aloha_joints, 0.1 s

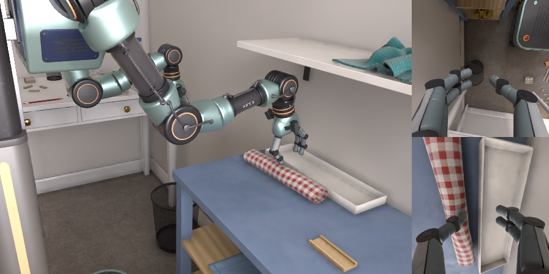R joints 27 -2 77 -2 -86 -2, 627 -219 65, 30 1 -95, 95 3 30, 53, tips 0 -34 145, 12 36 147, -12 36 147. L joints 8 0 105 -1 -107 0, 473 237 64, 10 0 -99, -99 0 -10, 30, tips 0 24 145, 12 -23 147, -12 -23 146. Torso joints 727. Base. Camera -103 -921 529, 48 78 -39, 86 -51 3
[0.140, -0.005, 1.831, -0.010, -1.864, -0.002, 0.24, 0.000, 0.024, 0.145, 0.012, -0.023, 0.147, -0.012, -0.023, 0.146, 0.463, -0.039, 1.350, -0.029, -1.502, -0.027, 0.42, 0.000, -0.034, 0.145, 0.012, 0.036, 0.147, -0.012, 0.036, 0.147, 0.727, 0.000, 0.000, 0.000]

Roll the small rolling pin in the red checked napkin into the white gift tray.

[0.139, -0.005, 1.833, -0.010, -1.865, -0.002, 0.24, 0.000, 0.024, 0.145, 0.012, -0.023, 0.146, -0.012, -0.023, 0.146, 0.463, -0.040, 1.345, -0.029, -1.472, -0.027, 0.44, 0.000, -0.038, 0.146, 0.012, 0.036, 0.147, -0.012, 0.036, 0.147, 0.727, 0.000, 0.000, 0.000]
